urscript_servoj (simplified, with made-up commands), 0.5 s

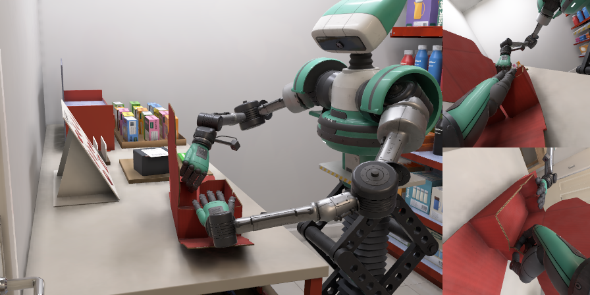R joints 54 51 -59 112 62 -57 -38, 504 -115 933, 45 -16 -88, 15 98 -10, 0, tips 18 37 106, 19 51 107, 6 45 63, -10 42 56, -22 42 51. L joints 52 39 -57 62 137 -82 -90, 472 123 899, -22 -59 -78, 2 79 -61, 29, tips 55 -104 75, 27 -143 97, 4 -153 102, -18 -145 98, -39 -124 85. Torso joints 295. Base. Camera 840 1270 1379, -29 -93 -22, -95 30 1
right: servoj([0.9393, 0.8929, -1.0320, 1.9524, 1.0801, -0.9869, -0.6676])
right: rq_move(255)
right: set_thumb([0.018, 0.037, 0.106])
right: set_index([0.019, 0.051, 0.107])
right: set_middle([0.006, 0.045, 0.063])
right: set_ring([-0.010, 0.042, 0.056])
right: set_little([-0.022, 0.042, 0.051])
left: servoj([0.9011, 0.6792, -0.9884, 1.0838, 2.3854, -1.4309, -1.5776])
left: rq_move(177)
left: set_thumb([0.055, -0.104, 0.075])
left: set_index([0.027, -0.143, 0.097])
left: set_middle([0.004, -0.153, 0.102])
left: set_ring([-0.018, -0.145, 0.098])
left: set_little([-0.039, -0.124, 0.085])
set_torso([0.295])
set_base([0.000, 0.000, 0.0000])

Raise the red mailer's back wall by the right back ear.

right: servoj([0.9404, 0.8855, -1.0349, 1.9365, 1.0815, -0.9875, -0.6739])
right: set_thumb([0.019, 0.052, 0.096])
right: set_index([0.022, 0.037, 0.097])
right: set_ring([-0.010, 0.042, 0.057])
left: servoj([0.9130, 0.6462, -1.0062, 1.0189, 2.3799, -1.4648, -1.5388])
left: rq_move(175)
left: set_thumb([0.056, -0.103, 0.075])
left: set_little([-0.041, -0.123, 0.086])
set_base([0.000, 0.000, -0.0001])
